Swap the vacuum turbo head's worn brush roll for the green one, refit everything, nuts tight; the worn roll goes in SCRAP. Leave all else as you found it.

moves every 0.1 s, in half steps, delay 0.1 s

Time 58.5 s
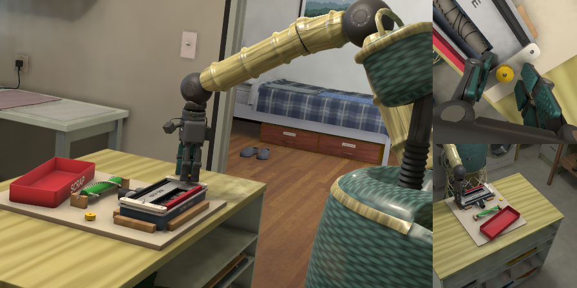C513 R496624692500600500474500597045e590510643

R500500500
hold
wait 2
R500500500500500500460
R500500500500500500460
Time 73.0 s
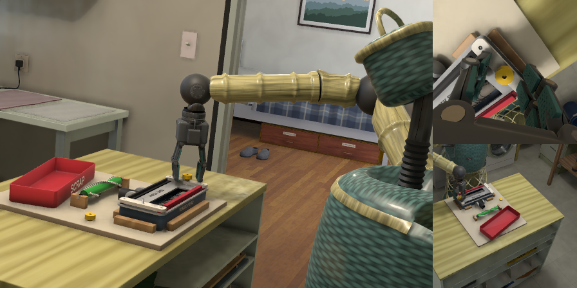C513 R496624692500600500599500517052e615555695

R500500498500606498500e496468481
R500498500500604500500
R500500500502604500500e495464476
R500498498502606500500
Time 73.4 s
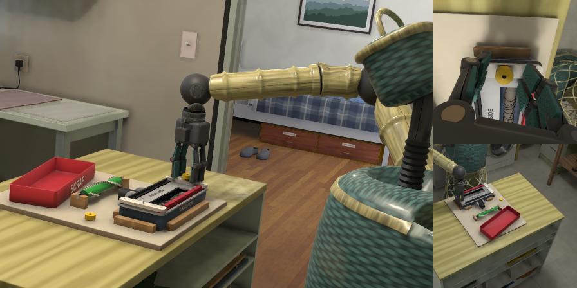C513 R497624693500600500574500433052e615548690

R498498498500608500500e492462472
R500498500500608500500
R500500500500610500500e488460469
R500498498500612500500
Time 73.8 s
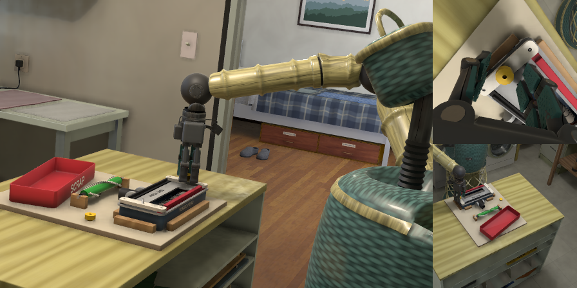C513 R497624692500600500503500400052e613539684

R500500500500612500500e484456462
R500498500502610500500
R500498500500610500500e479456455
R500498498500610500500e477460452
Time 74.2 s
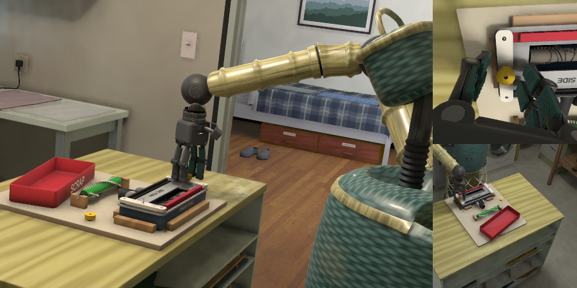C513 R497624692500600500427500432052e609529675

R500500500500608500500
R500498500500610500500e469458442
R498496498500610500500e467460442
R500498500502610500500e464462437
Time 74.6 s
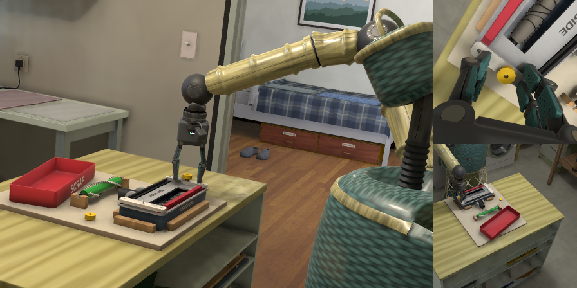C513 R497624692500600500400500497052e603520664

R500500500502612500500
R500500498500612500500e455466431
R498498498500610500500
R500498500500608500500e452476428
